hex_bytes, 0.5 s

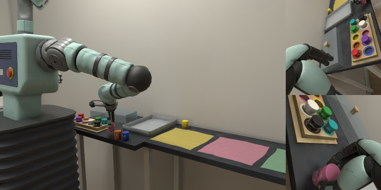R -164 371 1236, 0 100 1, 1 -1 100, 27, tips 13 19 105, 18 58 105, 4 58 105. L -540 195 1548, 0 100 0, -99 0 10, 81, tips 13 10 103, 18 -89 104, 3 -90 105. Base. Camera 429, 0 18 98, 100 2 0

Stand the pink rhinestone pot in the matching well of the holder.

8728755C880D7F47D7DB4800800800800800800800800800800800800800800800000800800800800800800800800800800800800
